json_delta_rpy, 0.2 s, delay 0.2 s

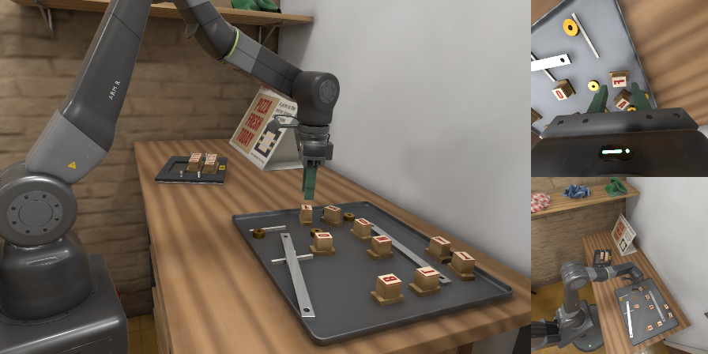R 588 -61 83, 0 0 -100, 53 85 0, 43. Base. Camera 78 -677 365, 51 80 -31, 85 -52 5

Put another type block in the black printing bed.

{"arm": {"position": {"x": -0.5, "y": 0.1, "z": -16.4}}}
